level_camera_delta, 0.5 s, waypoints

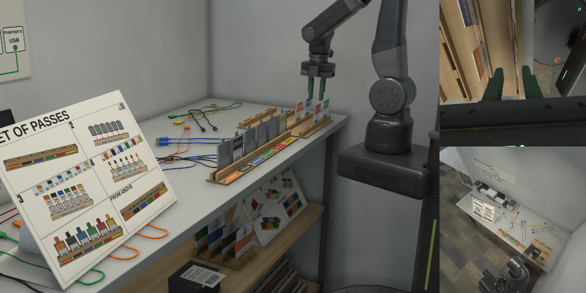R 340 393 1802, -2 100 0, 86 2 -50, 28. Base. Camera 1413, 0 31 95, 100 0 0

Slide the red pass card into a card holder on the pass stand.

R516507518499501498500
